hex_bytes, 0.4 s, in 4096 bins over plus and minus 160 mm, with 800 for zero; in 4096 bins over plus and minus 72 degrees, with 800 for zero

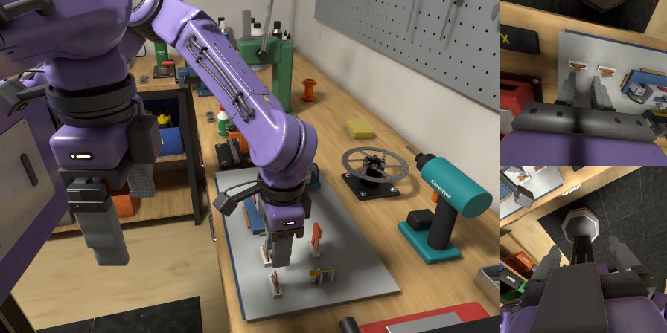R -134 247 275, 0 100 0, -1 0 -100, 94. L 43 436 397, 0 100 0, -20 0 98, 30. Base. Camera 527, 0 55 83, 100 1 0

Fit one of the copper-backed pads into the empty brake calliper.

8008008008008008000007F97CF863800800800AE4800800800
